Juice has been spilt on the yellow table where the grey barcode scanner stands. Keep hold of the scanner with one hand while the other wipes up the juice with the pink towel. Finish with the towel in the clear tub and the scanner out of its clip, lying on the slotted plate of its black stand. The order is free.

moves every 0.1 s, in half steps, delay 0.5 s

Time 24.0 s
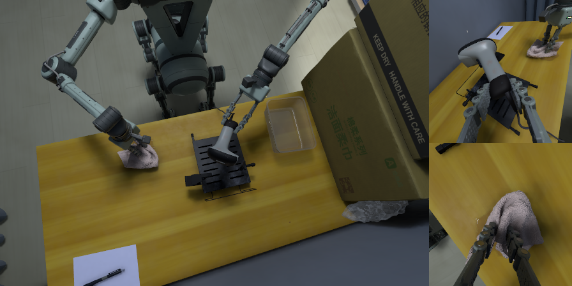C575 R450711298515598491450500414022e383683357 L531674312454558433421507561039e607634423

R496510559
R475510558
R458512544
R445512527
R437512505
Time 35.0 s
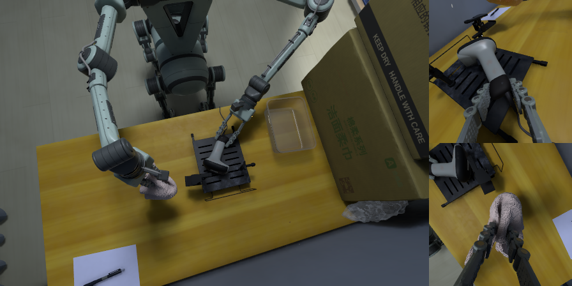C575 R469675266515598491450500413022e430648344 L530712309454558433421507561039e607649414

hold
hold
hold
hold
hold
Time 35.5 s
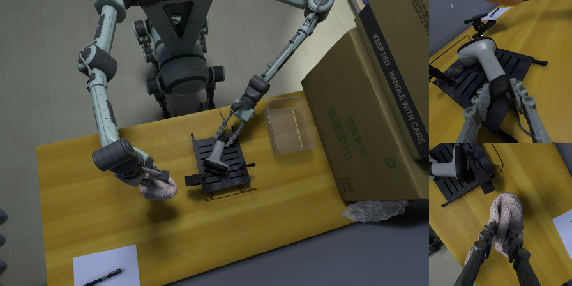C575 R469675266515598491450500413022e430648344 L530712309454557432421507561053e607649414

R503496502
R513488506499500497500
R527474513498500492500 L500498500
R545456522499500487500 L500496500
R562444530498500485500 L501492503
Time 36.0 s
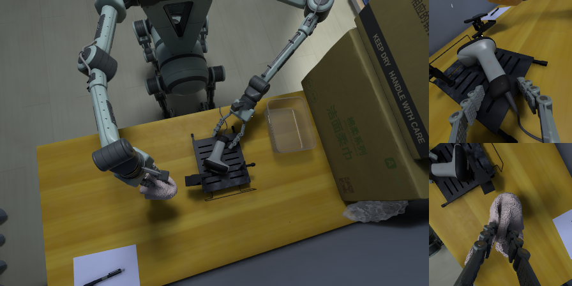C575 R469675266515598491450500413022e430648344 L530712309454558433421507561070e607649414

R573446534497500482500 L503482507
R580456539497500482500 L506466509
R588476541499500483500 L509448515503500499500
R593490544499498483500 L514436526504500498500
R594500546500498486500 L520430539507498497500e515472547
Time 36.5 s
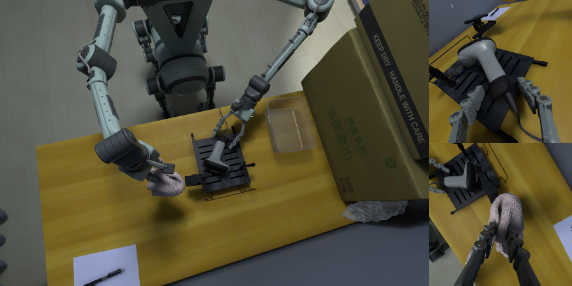C575 R478666271523597489450502414022e430647344 L530711309454558433421507561070e607648415

R594502546500500486500 L526426549510498495500e515470555
R597502545500500486500 L531424555513498494500e512472555
R595502544499498483500 L532426561514496492500
R596502547499498483500e536526499 L536432566516496494500
R596502547498500485500e541528502 L540442571517496492500
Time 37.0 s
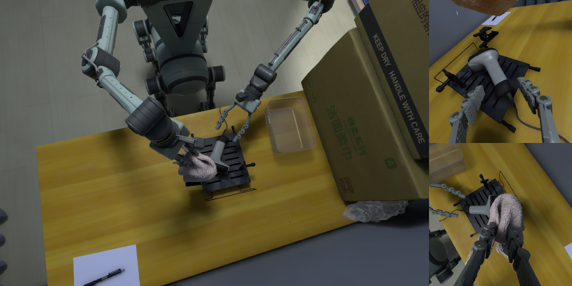C575 R505660284538592486451507413022e433650344 L534694317456561434420507560070e610642424

R597502545500500486500 L546456577518494490500
R597502545500498486500 L547466582520494491500
R596500547498498485500 L550470586520494491500
R596502547498498485500 L552472585520494491500
R594502546498498485500 L552472585521494490500
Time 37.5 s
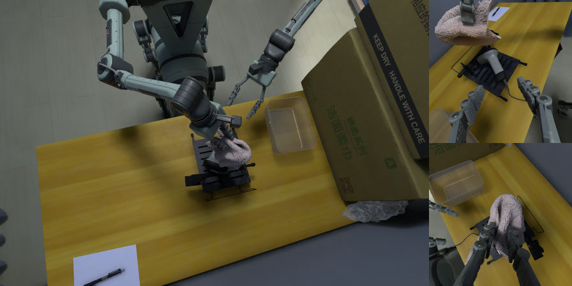C575 R530660295549586484452511413022e442657344 L543677333462571441419504558070e614637440

R594502546498500485500 L552472585521494490500e503508544
R596500547498500485500 L551470584520494491500e502510542
R594504546498498485500 L546474577520496491500e501508532
R590516541499498487500 L536482556516496494500
R582528538499500490500 L521490534510498495500
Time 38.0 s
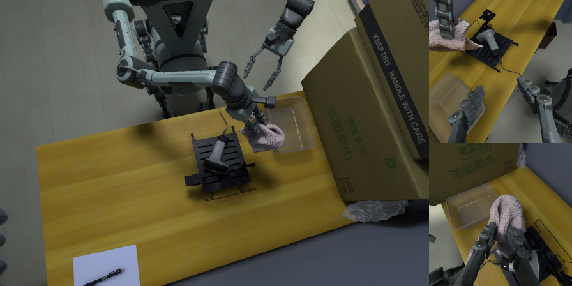C575 R556661308559579483454515412022e455660347 L557668357471583452416502554070e617641456

R575542535 L509496515
R560546529
R539536517
R520522510
R508510503
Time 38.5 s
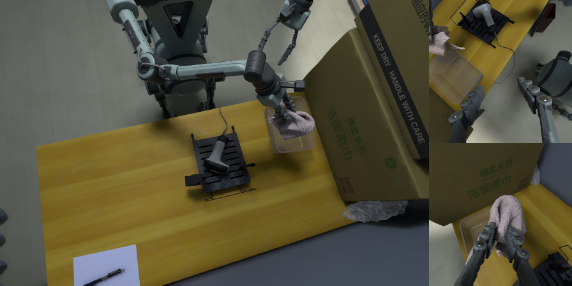C575 R582664320567572481456518412022e469662352 L567662374478590463414500551070e617644464

R503504499501498498500
hold
hold
hold
hold
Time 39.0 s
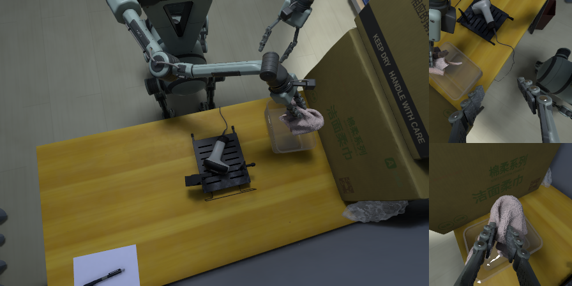C575 R592672325568571481456518412022e476664356 L567662375479591464414500551070e617644464

hold
hold
hold
hold
hold
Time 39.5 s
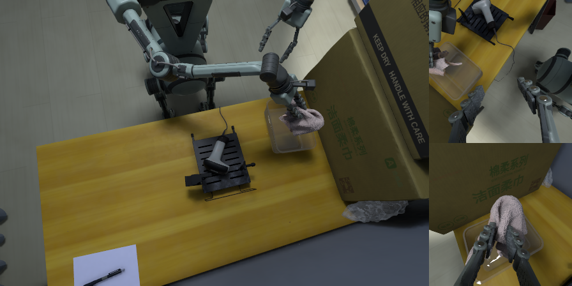C575 R592672325568571481457518412022e476665356 L567662375479591464414500551070e617644464

hold
hold
hold
hold
hold
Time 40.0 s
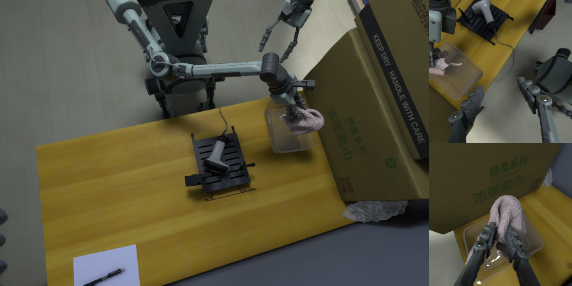C575 R592672325568571481457518412022e475665356 L567662375479591464414500551070e617644464

R499522502e494524498
R499546502e489544498
R499564502
R499568502
R499562502
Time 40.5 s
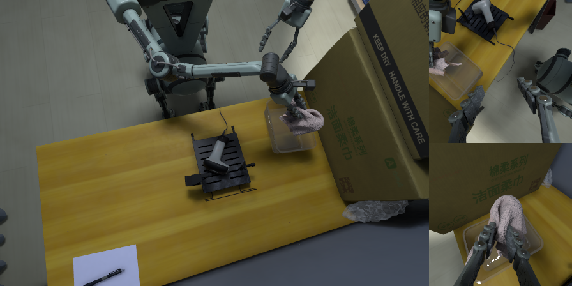C575 R592673325568571481457518412022e475665356 L567662375479591464414500551070e617644464

R498556499
R500552500
R501548503
R499542502501498498500
R500534500
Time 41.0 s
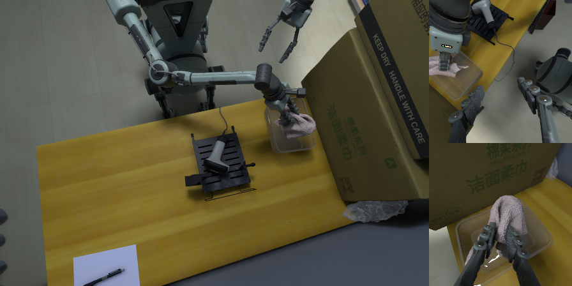C575 R591688325568571481457518412022e473676355 L567662375479591464414500551070e617644464

R500518500
hold
hold
hold
hold
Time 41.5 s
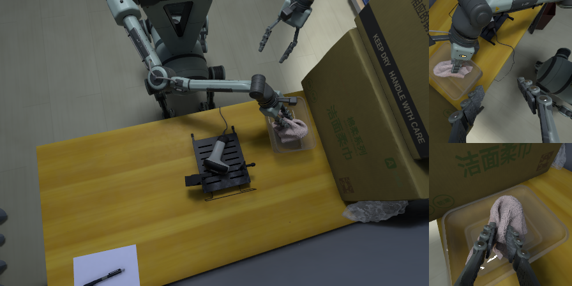C575 R591700325568571481457518411022e471683356 L567662375479591464414500551070e617644464

R500500500
R500500500501500498540
R500500500500500500500
R500500500500500500500
hold
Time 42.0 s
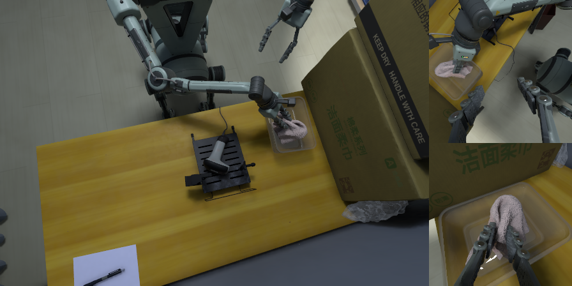C575 R591701325568571481457518411022e471684356 L567662375479591464414500551070e617644464

hold
hold
hold
R500498500
hold
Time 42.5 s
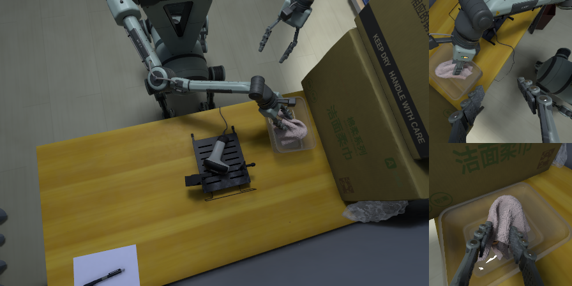C575 R591701325568571481457518412049e471684356 L567662375479591464414500551070e617644464

R500494500
R500492500
R497486501
R494476501
R492458502
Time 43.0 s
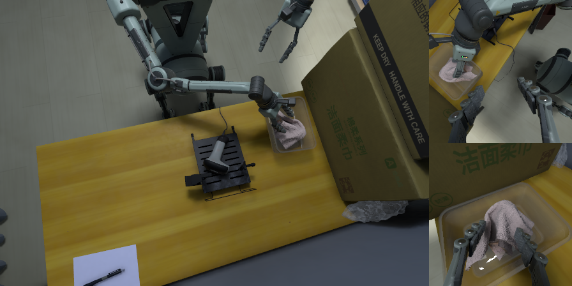C575 R591701325568571481457518412062e471684356 L567662375479591464414500551070e617644464

R488440504
R483430504
R479428503
R466432502
R449434498
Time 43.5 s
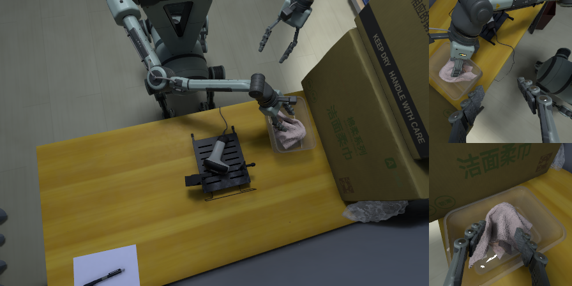C575 R590693325568571481457518412062e470681355 L567662375479591464414500551070e617644464

R437438495e458486480
R431440497e460488482
R440452498
R454464497
R475480498
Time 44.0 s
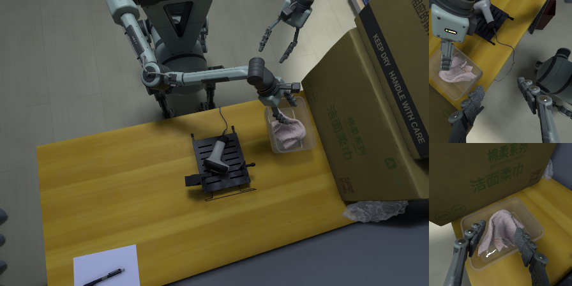C575 R581676326568570481457518412062e465672351 L567662375479591464414500551070e617644464

hold
hold
hold
R500500500
hold
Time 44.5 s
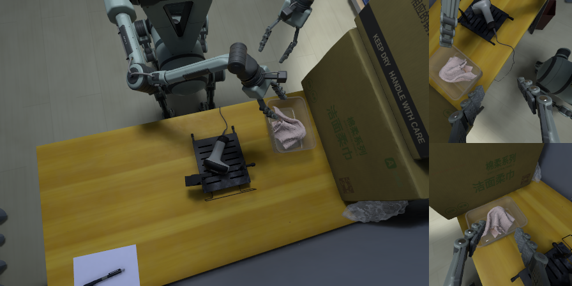C575 R567664325568570481457518412062e456669347 L567662375479591464414500551070e617644464

hold
hold
hold
hold
hold
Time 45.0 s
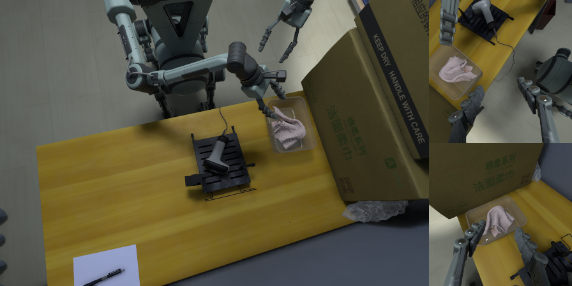C575 R567664325568571481457518412062e456669347 L567662375479591464414500551070e617644464

hold
hold
hold
hold
hold
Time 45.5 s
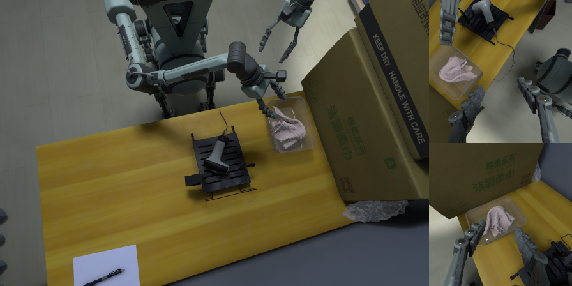C575 R567664325568571481457518412062e456669347 L567662375479591464414500551070e617644464

hold
hold
hold
hold
hold
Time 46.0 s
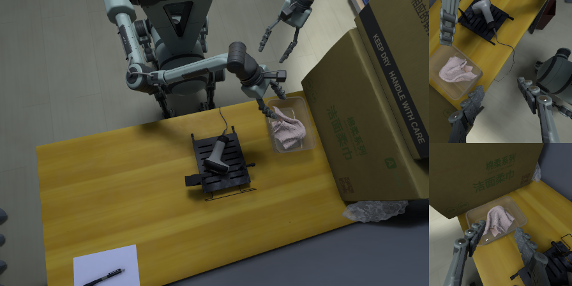C575 R567664325568571481457518412062e456669347 L567662375479591464414500551070e617644464

done
